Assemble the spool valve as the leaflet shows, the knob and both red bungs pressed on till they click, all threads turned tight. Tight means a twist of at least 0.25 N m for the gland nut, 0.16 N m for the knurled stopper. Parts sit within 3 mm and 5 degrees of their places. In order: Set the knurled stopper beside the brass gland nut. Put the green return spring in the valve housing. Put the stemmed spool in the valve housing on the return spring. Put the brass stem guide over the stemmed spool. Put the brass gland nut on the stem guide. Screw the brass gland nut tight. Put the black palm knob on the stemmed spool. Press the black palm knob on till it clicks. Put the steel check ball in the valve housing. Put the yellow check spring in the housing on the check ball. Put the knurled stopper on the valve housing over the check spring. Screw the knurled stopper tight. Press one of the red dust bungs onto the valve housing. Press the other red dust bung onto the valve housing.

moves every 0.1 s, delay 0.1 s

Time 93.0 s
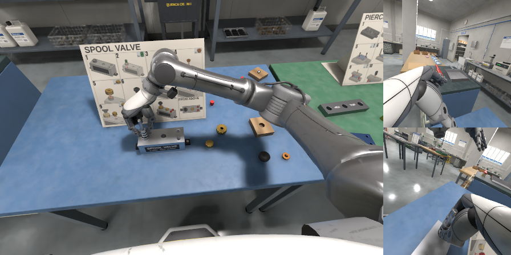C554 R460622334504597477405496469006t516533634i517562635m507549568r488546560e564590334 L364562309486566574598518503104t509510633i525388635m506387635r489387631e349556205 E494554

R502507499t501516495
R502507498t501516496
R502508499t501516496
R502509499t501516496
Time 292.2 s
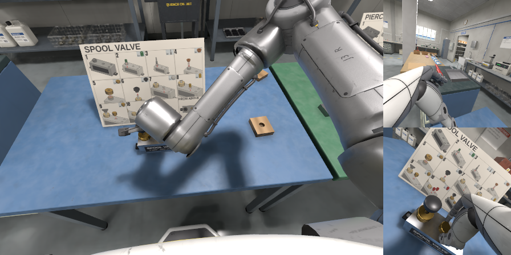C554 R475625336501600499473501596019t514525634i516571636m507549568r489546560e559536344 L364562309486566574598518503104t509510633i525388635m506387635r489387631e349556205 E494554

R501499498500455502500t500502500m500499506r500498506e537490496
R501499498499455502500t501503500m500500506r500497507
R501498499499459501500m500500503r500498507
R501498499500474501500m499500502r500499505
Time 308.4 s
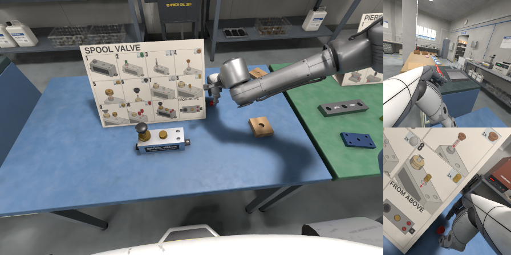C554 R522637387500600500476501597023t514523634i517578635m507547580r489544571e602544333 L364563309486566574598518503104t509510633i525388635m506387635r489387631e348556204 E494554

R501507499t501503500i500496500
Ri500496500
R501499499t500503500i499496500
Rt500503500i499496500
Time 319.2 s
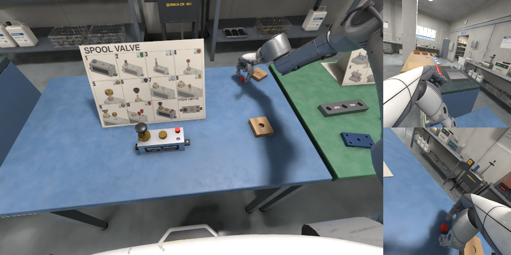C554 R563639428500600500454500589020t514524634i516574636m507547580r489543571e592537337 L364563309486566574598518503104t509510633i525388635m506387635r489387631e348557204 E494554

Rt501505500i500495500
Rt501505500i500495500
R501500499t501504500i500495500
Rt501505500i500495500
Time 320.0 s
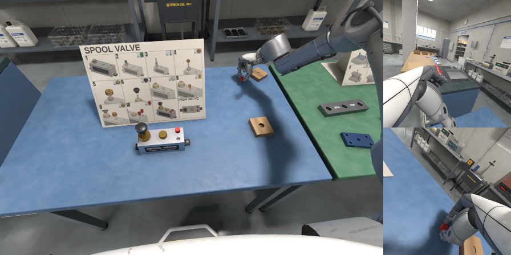C554 R563639428500600500454500589007t516532635i517564636m507547580r489543571e592537337 L364563309486566574598518503104t509510633i525388635m506387635r489387631e348557204 E494554

Rt502519494i503482493m500500496r500500497
Rt502525491i504477490
Rt502524491m500500497r500500497
Rt502524491i504477490m500500497r500500497
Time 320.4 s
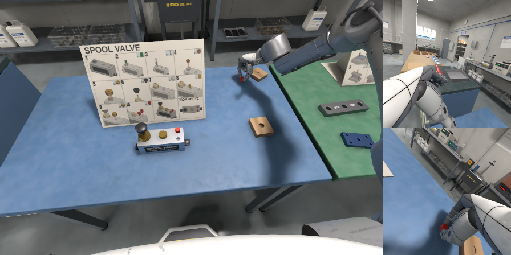C554 R563639428500600500454500589004t516534634i517562635m507548576r489543568e592537337 L364563309486566574598518503104t509510633i525388635m506387635r489387631e348557204 E494554

Rt502524492m500500497r500500497
R500496498t502523492m500500497r500500497
R499484495500499500500t502523492i498476489m500500497r500501497
R496472490500497500500t503522492m500500497r500501497
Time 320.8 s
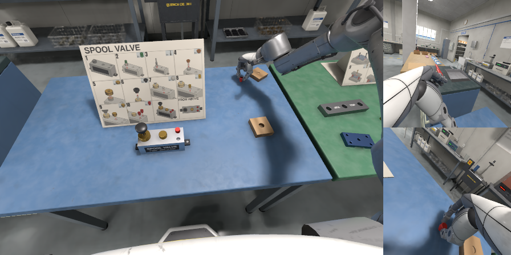C554 R562638428500600500453500588003t516536634i525562636m507548573r489543565e592537337 L364563309486566574598518503104t509510633i525388635m506387635r489387631e348557204 E494554

R488473476500491500500t503520493i497478490m500500497r500501497
R480481461500486500500t504523492i502476490m500500497
R476489453499483501500m500501498r500501498
R475493452499482501500i504477490m500501498
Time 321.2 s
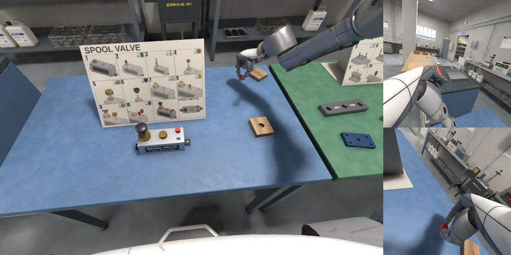C554 R556628416501600501440500580004t516535634i517563636m507548569r489545562e598526333 L364563309486566574598518503104t509510633i525388635m506387635r489387631e349557204 E494554

R475495452499482500500r500502499
R475495451499482500500
R474494451499482501500i495476488
R474494451499482501500
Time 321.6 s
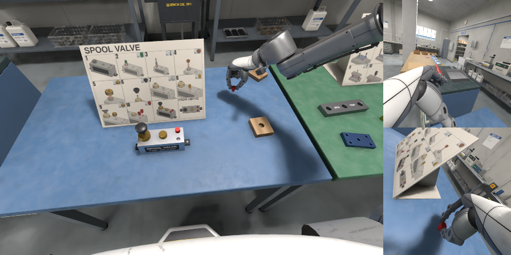C554 R544625395501600501421500562002t516536634i530560635m507549568r489547560e606520327 L364563309486566574598518503104t509510633i525388635m506387635r489387631e348556204 E494554

R475494451499482501500t506522492i494475488
R474495451498482500500t507524491i502477490
R472495453498482500500t507524491i504478491
R469494455499482500500t507524491
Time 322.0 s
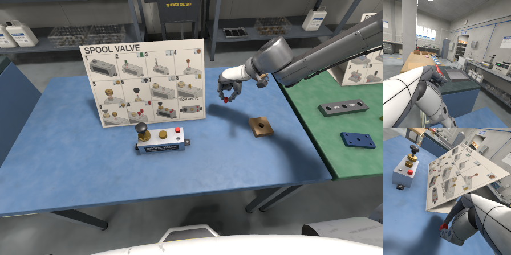C554 R531623372500600501406500535004t516535634i517562636m507549567r489547560e607515325 L364563309486566574598518503104t509510633i525388635m506387635r489387631e348556204 E494554

R467495457499482500500t507524491
R464495459499482501500t507523491i500475488
R461494462499482501500t507522492
R459494464499482500500t508523492
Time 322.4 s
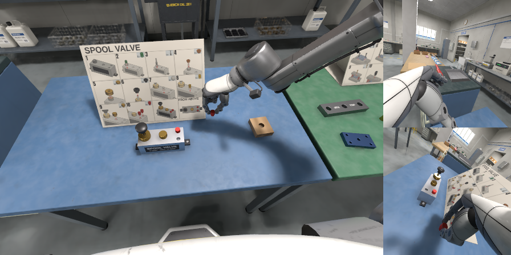C554 R515620354500600501400500509004t516535634i517562636m507549567r489547560e599512328 L364563309486566574598518503104t509510633i525388635m506387635r489387631e348556204 E494554

R458494465499482500500t508523491i505478490
R458495465499482500500t508524491
R460498467500483501500t508523491i501476489
R463502469500484501500t508523492i491475487
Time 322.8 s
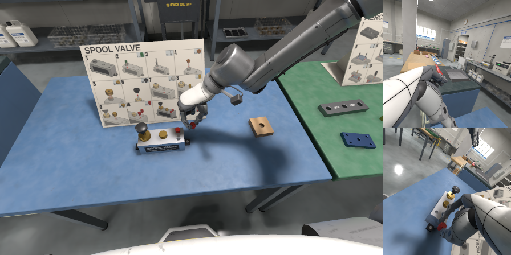C554 R496619339500600500402500481001t516537633i531560635m507549567r489547560e583510334 L364563309486566574598518503104t509510633i525388635m506387635r489387631e349556204 E494554

R475507478500487501500t509520493i491477489
R487510489500492500500t510518494i498479491
R496507495t509517495i501484494
R500502498499499501500t509517495
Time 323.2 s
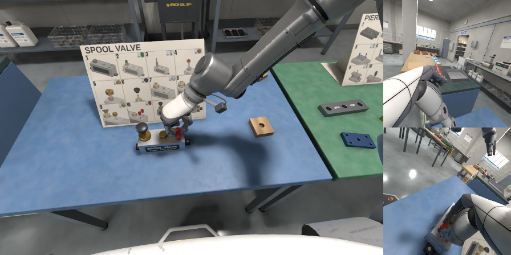C554 R489622333501600500405501469004t516535634i523562636m507549567r489547560e574512337 L364563309486566574598518503104t509510633i525388635m506387635r489387631e349556204 E494554

Rt509517494i498482492
Rt506510497i499489496
Rt506511497
Rt506511497
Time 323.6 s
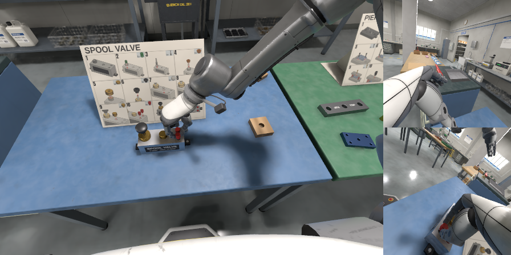C554 R488622333500600500405500468005t516534634i517563636m507549567r489547560e575513337 L364563309486566574598518503104t509510633i525388635m506387635r489387631e349556204 E494554

R501500499t506512497i501488496
R502502500500500502500t506513497
R503505500500500503500t506513497i502487496
R503509500499500503500t506514496
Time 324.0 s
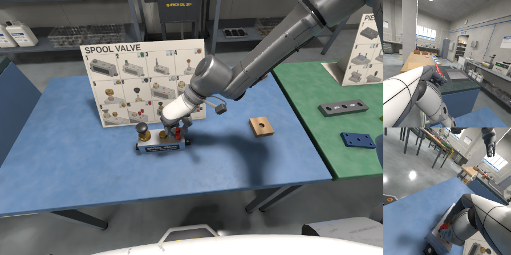C554 R489624333498600499405498468005t516535634i517563636m507549567r489547560e577516338 L364563309486566574598517503104t509510633i525388635m506387635r489387631e349556204 E494554

R501510500t506514496i502485495
R501509499500500500500t506515495i503484494
R501509499t506517495i503481493
R501508499t506519494i504479492
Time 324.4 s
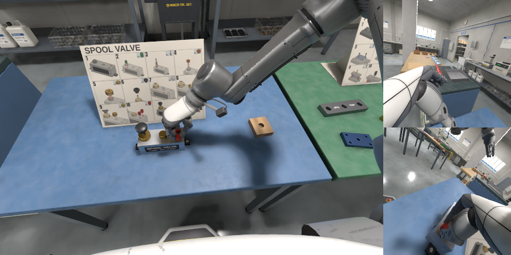C554 R488626333496600499405496468004t516535634i517563636m507549567r489547560e577519339 L364563310486566574598518503104t509510633i525388635m506387635r489387631e348556205 E494554

R501508499t506522493i504478491
R501507499t502523492i504476490
Rt502523492
Rt502523492
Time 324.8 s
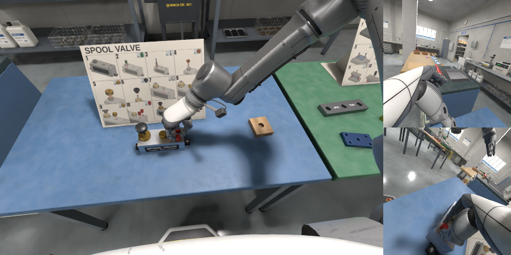C554 R488626334497600499405497468004t516535634i521563636m507549567r489547560e577519339 L364563310486566574598518503104t509510633i525388635m506387635r489387631e348556205 E494554

Rt502523492
R502506498t502517495i498481492
R502504498t500506499i498494498
R502501499t500499500i499500500
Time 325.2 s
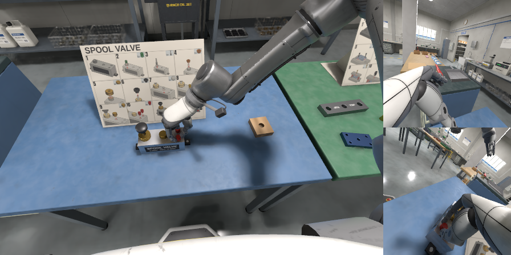C554 R488626334497600499405497468004t516535634i523562636m507549567r489547560e577519339 L364563310486566574598518503104t509510633i525388635m506387635r489387631e349556205 E494554

Ri500501500
R502501499t500499500
Rt500499500i501500500
Rt500497500i501502500
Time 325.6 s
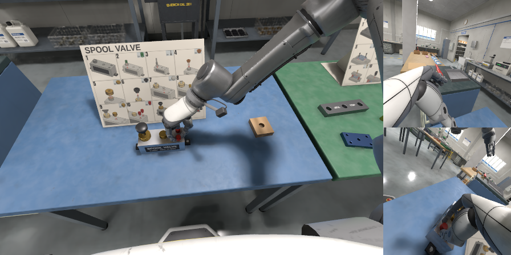C554 R489626334497600499405497468006t516534634i523565636m507549567r489547560e577519339 L364563309486566574598518503104t509510633i525388635m506387635r489387631e349556204 E494554

Rt498492500i499509499m500499504r500499503
R502499499t498487500i497514499m500498507r500499506
R502487499t497481500i494517499m500499509r500499506
R504472499501500500500i496512500m500499507r500499506
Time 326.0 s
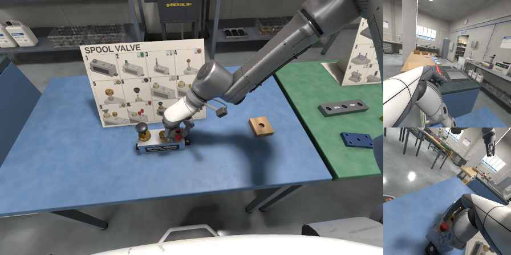C554 R489626334497600499405496468020t514525634i521575635m507547573r489546565e578519339 L364563309486566574598518503104t509510633i525388635m506387635r489387631e349556204 E494554

R514465501503500501500t498490500i496509500m499500505r500498505
R527466503505500501500t499492500i498508500m499500503r500498504
R539474505508500502500t499491500i499510500
R546482506509500502500t498490500i499511500m500500501
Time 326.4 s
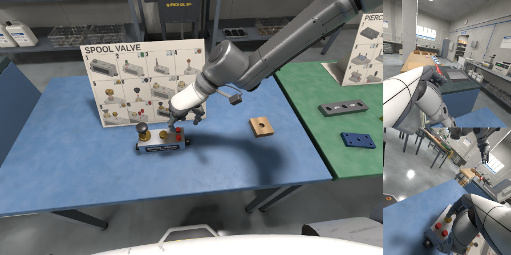C554 R499611336495600507405497468043t512509634i517590635m506547579r489543571e590505330 L364563309486566574598517503104t509510633i525388635m506387635r489387631e349556204 E494554

R549486507509500502500i500509500
R549487508510500502500
R547491508510500501500t500500501i500502500
R544496506509500501500t500501500
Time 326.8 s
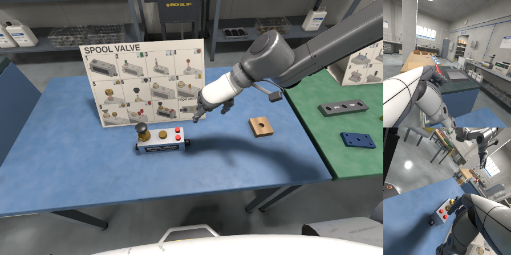C554 R519605340491597522405498468054t511502634i516599635m506547580r489543571e610502316 L364563309486566574598518503104t509510633i525388635m506387635r489387631e348556204 E494554

R531503504507500501500
R517508502504500500500
R507507501
R502503500
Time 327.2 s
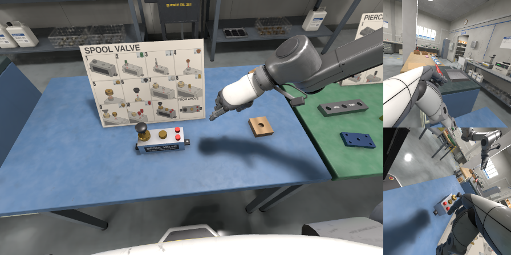C554 R528607342490595529405500468053t511503634i516599635m506547580r489543571e618505311 L364563310486566574598518503104t509510633i525388635m506387635r489387631e348556204 E494554

R501501499
hold
hold
hold
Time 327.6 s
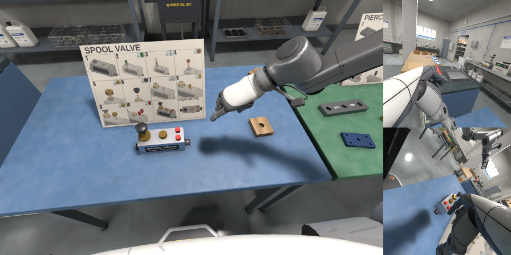C554 R529607341490595529405500468053t511503634i516599635m506547580r489543571e619505311 L364563310486566574598518503104t509510633i525388635m506387635r489387631e348556204 E494554

R501499499501501500500t500502500i500498500
Rt501506500i500495500
Rt502509500i500492500
Rt502511500i500490500
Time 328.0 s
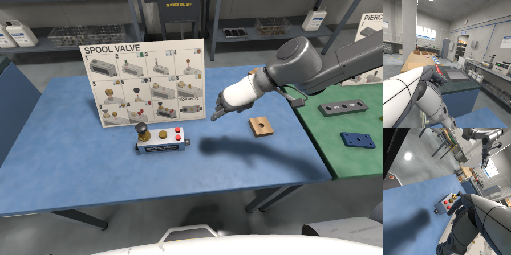C554 R529607341490595530405500468046t512508634i516594635m506547580r489543571e619505311 L364563310486566574598518503104t509510633i525388635m506387635r489387631e348556204 E494554

Rt502511500i500489500
Rt502511501i500489500
Rt502509501i500489500
R499500499t501507500i500495500
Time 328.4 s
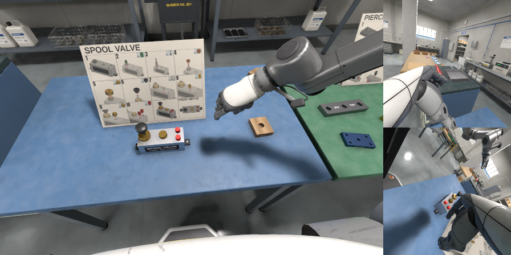C554 R529607341490595530405500468026t514521634i516580636m506547580r489543571e619505311 L364563310486566574598518503104t509510633i525388635m506387635r489387631e348556204 E494554

R488502496499499500500t501505500i500495500
R476504493498498500500t500502500i499496500
R465506491498497501500t500499500i500498500
R459506490499497501500t501506498i501492498m500500499r500500499
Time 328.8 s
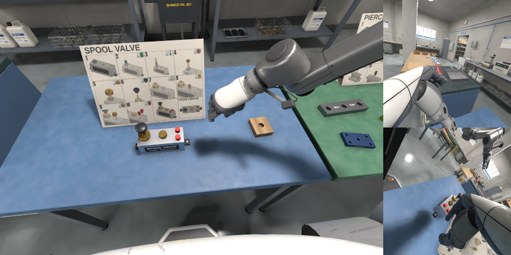C554 R521609340490596527406500467020t514525634i516576636m507547580r489543571e614506315 L364563310486566574598518503104t509510633i525388635m506387635r489387631e348556205 E494554

R457507489499497501500t500502500i500499500m500501501r500500501
R456507488498497501500t500501500
R456507488498497501500r500500501
R457508488498498501500
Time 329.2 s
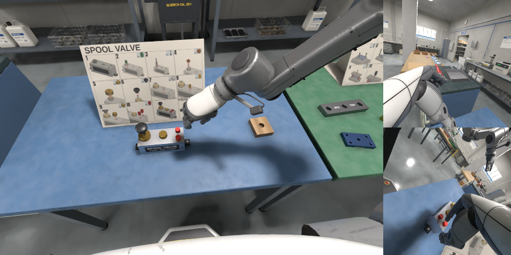C554 R499613334488597523408498462018t515527634i516575636m507547580r489543572e595510330 L364563309486566574598518503104t509510633i525388635m506387635r489387631e348556204 E494554

R460512489499498501500
R465515491499497501500
R478514494
R490511496500499501500
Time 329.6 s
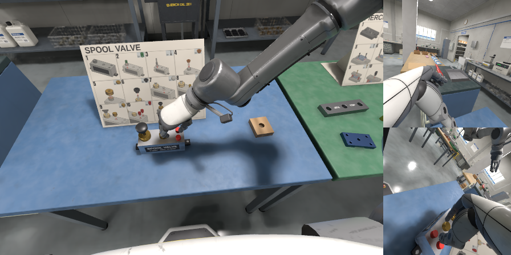C554 R485619331488597521409497459018t515527634i516575636m507547580r489543572e581516337 L364563309486566574598517503104t509510633i525388635m506387635r489387631e349556204 E494554

R498507498
R501504499500500501500
R501504499
R501504499
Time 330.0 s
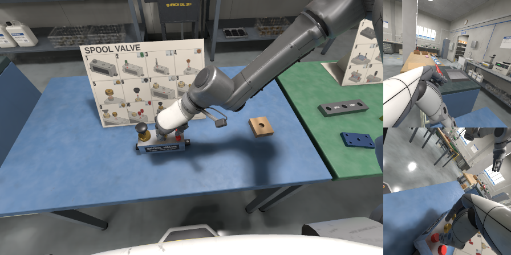C554 R483622330487597521409497459018t515527634i516575636m507547580r489543572e580520338 L364563309486566574598518503104t509510633i525388635m506387635r489387631e348556204 E494554

R501503499
R501503499
R501504499
R501505499
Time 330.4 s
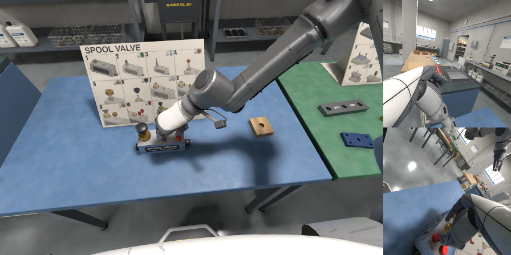C554 R483623331487597521409497459019t515526634i516575636m507547580r489543572e580521339 L364563310486566574598518503104t509510633i525388635m506387635r489387631e349556205 E494554

hold
hold
R504488499t500497501i500503500
R508472500t499493501i500507500
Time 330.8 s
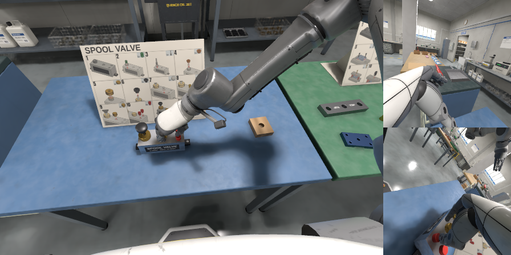C554 R484621331487597521409497458019t514526634i516576636m507547580r489543572e580519338 L364563310486566574598517503104t509510633i525388635m506387635r489387631e349556204 E494554

R523468504501501501500t498490500i500510500
R538473507t498489500i499511500
R547480509502501500500t499489499i500511499
R550486511502502499500t498489500i500511500
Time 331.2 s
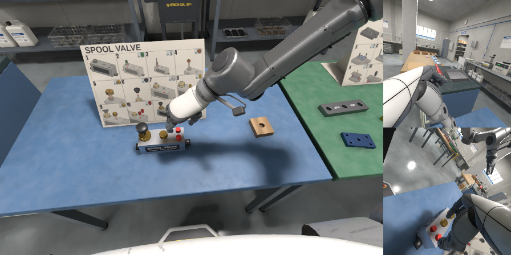C554 R498609334487596524409497460038t512513634i516589636m507548580r489543572e595508329 L364563309486566574598518503104t509510633i525388635m506387635r489387631e349556204 E494554

R550488511502502499500t498490500i500510500
R550488511502501499500t499493500e540492470
R549492511502501499500e538496470
R547497510502502499500e531498473
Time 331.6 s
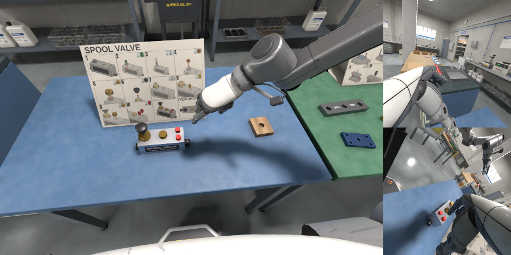C554 R519604339487595527408499462053t511503634i516598636m507548580r489543572e613504316 L364562309486566574598517503104t509510633i525388635m506387635r489387631e348556204 E494554

R533503507
R518508504
R508508502
hold
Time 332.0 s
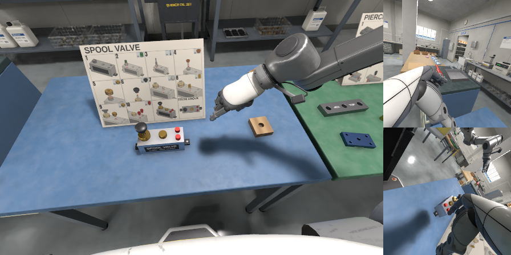C554 R528607342488595528407499463053t511503634i516598636m507548580r489543572e619506311 L364562310486566574598518503104t509510633i525388635m506387635r489387631e348556204 E494554

R501500499
R501499498501500500500
hold
hold
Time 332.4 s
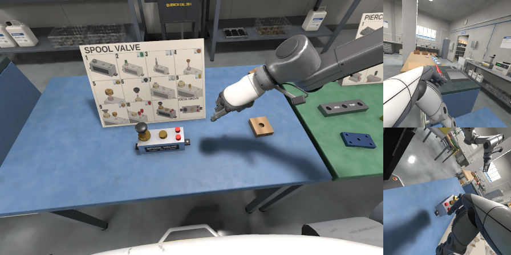C554 R529607341488595529407500463053t511503634i516598636m507548580r489543572e619506311 L364562310486566574598518503104t509510633i525388635m506387635r489387631e348556204 E494554

hold
hold
hold
hold
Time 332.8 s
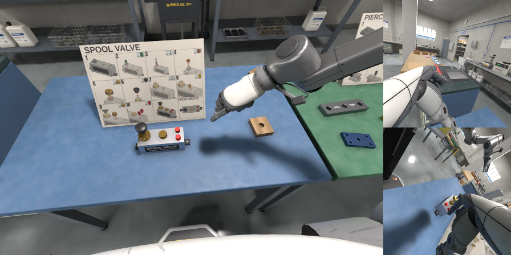C554 R529607341488595529407500463053t511503634i516598636m507548580r489543572e619506311 L364563310486566574598518503104t509510633i525388635m506387635r489387631e348556204 E494554

hold
hold
hold
hold
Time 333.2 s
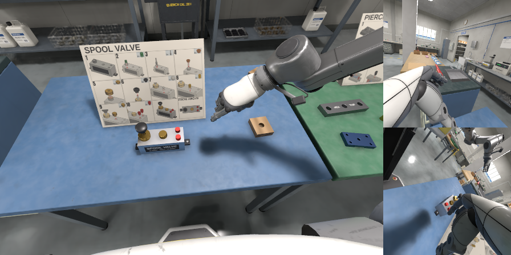C554 R529607341488595529407500463053t511503634i516598636m507548580r489543572e619506311 L364563310486566574598518503104t509510633i525388635m506387635r489387631e348556204 E494554

done
